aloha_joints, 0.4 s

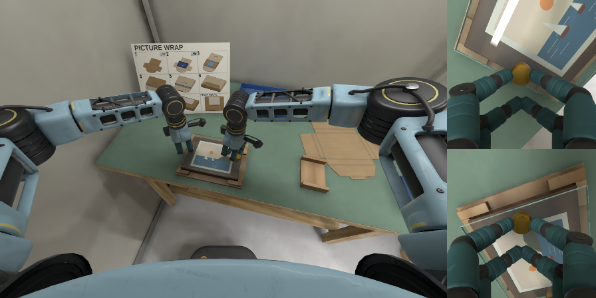R joints 92 19 -109 90 92 -71 -79, 465 -37 65, 0 0 -100, -86 51 0, 16, tips 19 -16 129, 19 16 131, -19 5 126, -19 -5 126. L joints 84 37 -98 93 84 -78 74, 492 148 65, 0 0 -100, -96 -30 0, 16, tips 19 15 130, 19 -17 130, -19 -4 126, -19 5 126. Torso joints 773. Base. Head 0 55. Camera 126 1 582, 57 0 -82, 0 -100 0
[1.463, 0.653, -1.717, 1.628, 1.471, -1.366, 1.293, 0.14, 0.019, 0.015, 0.130, 0.019, -0.017, 0.130, -0.019, -0.004, 0.126, -0.019, 0.005, 0.126, 1.613, 0.332, -1.910, 1.572, 1.612, -1.243, -1.377, 0.14, 0.019, -0.016, 0.129, 0.019, 0.016, 0.131, -0.019, 0.005, 0.126, -0.019, -0.005, 0.126, 0.773, 0.000, 0.000, 0.000, 0.001, 0.961]

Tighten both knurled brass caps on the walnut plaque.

[1.483, 0.593, -1.730, 1.523, 1.506, -1.359, 0.154, 0.01, 0.019, -0.016, 0.110, 0.019, 0.029, 0.095, -0.019, 0.027, 0.100, -0.019, -0.027, 0.100, 1.630, 0.373, -1.924, 1.574, 1.623, -1.236, -0.323, 0.01, 0.019, 0.016, 0.111, 0.019, -0.030, 0.095, -0.019, -0.027, 0.100, -0.019, 0.027, 0.100, 0.771, 0.000, 0.000, 0.000, 0.002, 0.959]
